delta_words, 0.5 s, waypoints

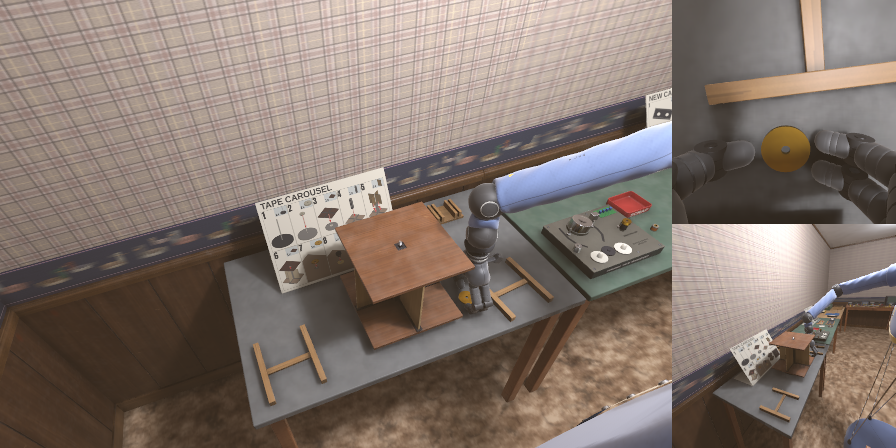R 315 1009 723, 0 100 0, 24 0 -97, 53, tips 0 -38 163, 15 37 165, -15 37 165. Base. Camera 1017, -5 68 73, 100 8 0

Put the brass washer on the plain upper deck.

R down 10 tipaway 0 close 11t500505496i500494496m500494496 B500500500
